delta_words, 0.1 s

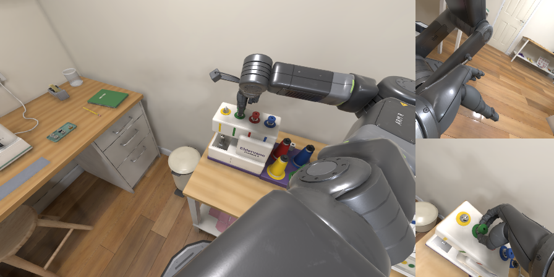R 127 394 477, 0 100 0, 24 0 97, 22, tips 15 28 124, 25 66 126, 6 65 125, -10 43 56, -22 42 51. L -219 879 -345, 12 47 -88, -99 3 -12, 96, tips 15 12 123, 21 -106 124, 4 -106 125, -13 -107 122, -28 -104 102. Base. Head -37 49. Camera 1419, 1 76 65, 100 -1 0

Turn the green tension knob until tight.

R right 0 ccw 13 open 3t500498500i500500500m500502500r500500500l500500500 L right 0 B500500500
